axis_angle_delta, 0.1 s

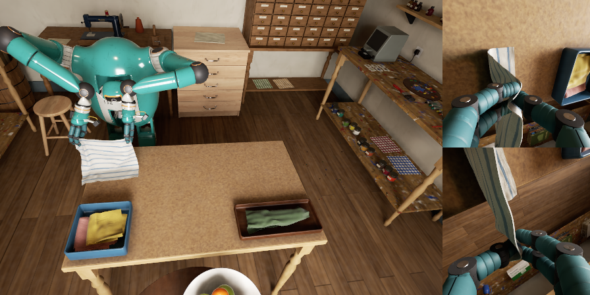R 428 -129 179, 35 -30 -89, 89 -21 41, 0, tips 0 -4 143, 12 6 145, -12 7 145. L 432 87 185, 37 -13 -92, 93 2 37, 0, tips 0 4 143, 12 -4 144, -12 -6 145. Base. Camera 1343 342 1000, -71 14 -69, 12 99 7

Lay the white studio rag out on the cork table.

right position: -1.5 0.0 -1.3; rotation: 0.09 1.00 0.01 2.0; thumb: 0.0 1.4 -0.8; index: 0.0 -1.1 -0.5; middle: 0.0 -1.3 -0.6
left position: -1.4 0.0 -1.4; rotation: 0.00 1.00 0.00 2.2; thumb: 0.0 -1.4 -0.8; index: 0.0 1.0 -0.5; middle: 0.0 1.3 -0.6
base: 0.0 0.0 0.0
